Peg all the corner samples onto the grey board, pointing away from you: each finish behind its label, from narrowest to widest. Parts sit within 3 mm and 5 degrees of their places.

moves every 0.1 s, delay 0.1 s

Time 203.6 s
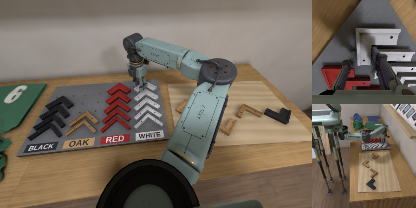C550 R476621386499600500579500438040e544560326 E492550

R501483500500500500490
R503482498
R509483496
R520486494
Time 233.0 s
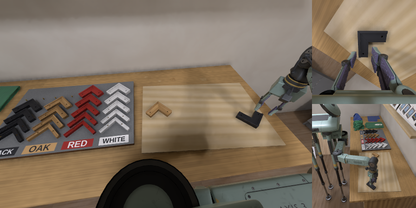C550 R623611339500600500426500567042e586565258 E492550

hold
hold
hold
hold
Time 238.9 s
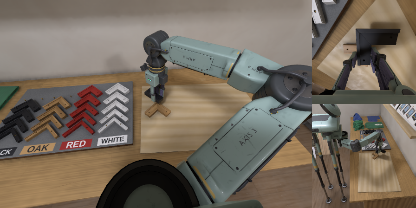C550 R493609358500600500572500570035e562548306 E492550

R432500510500525501500e454494542
R432499510501525501500e453502540
R432499510501525500500e450508539
R432500511501525500500
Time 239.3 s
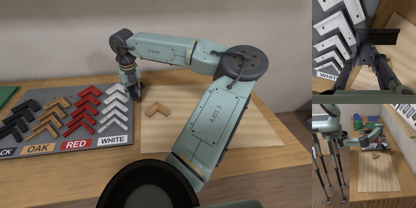C550 R464609363500600499592500540035e542549324 E492550

R432501511501525500500
R431500510501525501500
R431499511501525501500
R432499511501525501500
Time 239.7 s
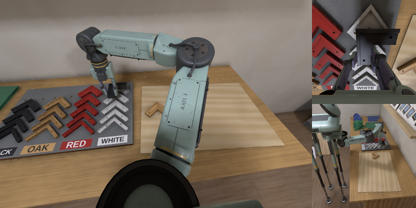C550 R436610367501600499600499505035e516548334 E492550

R430499511501526501500
R431500511501526500500
R431500511501526500500
R433500511501525501500
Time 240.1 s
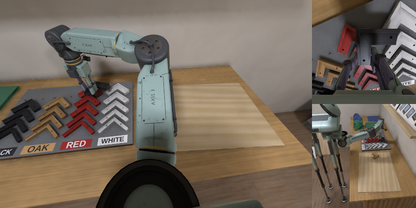C550 R407610371501600499595499469035e486550336 E492550

R438500511502523501500
R451500509502518501500
R464500507501513500500
R479499506501508500500
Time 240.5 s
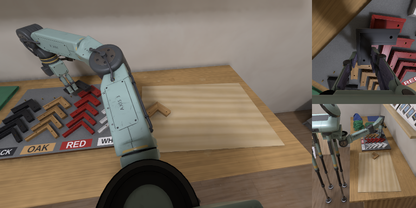C550 R383610374500600499582499443035e460555330 E492550

R490500504501504500500
R498499502501502501500
R500499501
hold
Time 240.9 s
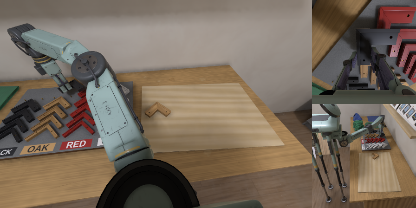C550 R379610375500600500579500438035e456556328 E492550

hold
hold
B500504500
B500509500
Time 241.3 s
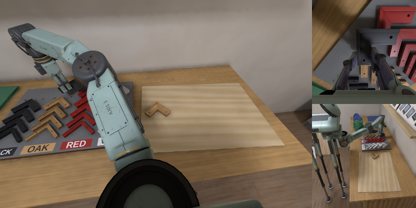C550 R379609375499600500579500438035e456556328 E492550

B500516500
B500523500
B500529500
B500533500
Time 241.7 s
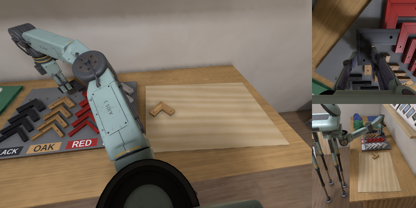C550 R379609375499600500579500438035e456556328 E492550

B500537501
B500540501
B500542501
B500543500
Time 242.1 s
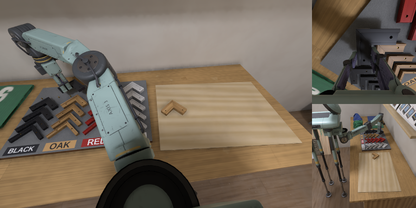C550 R379610375500600500579500438035e456556328 E492550

B500543500
B500541500
B500539500
B501535500
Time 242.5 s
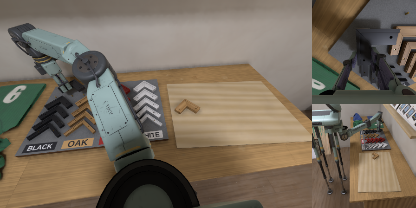C550 R379609375500600500579500438035e456556328 E492550

B501530501
B500525501
B500519500
B500513500
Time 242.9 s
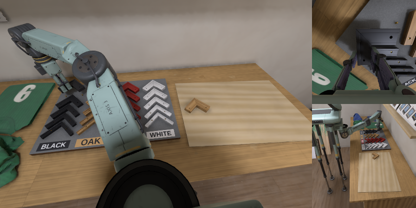C550 R379610375500600500579500438035e457556329 E492550

hold
hold
hold
hold
